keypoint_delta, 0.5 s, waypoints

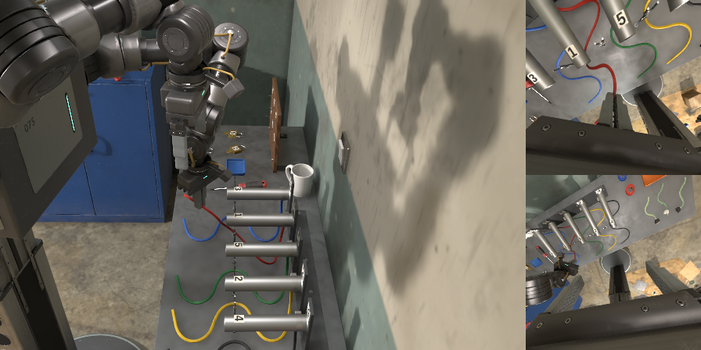R -104 512 733, 0 100 0, -17 0 -99, 110. L -128 910 1014, 0 100 0, -64 0 -77, 4. Camera 1133, 3 62 78, 100 -5 0

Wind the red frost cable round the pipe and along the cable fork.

R500500501 L557382509506500503495500500
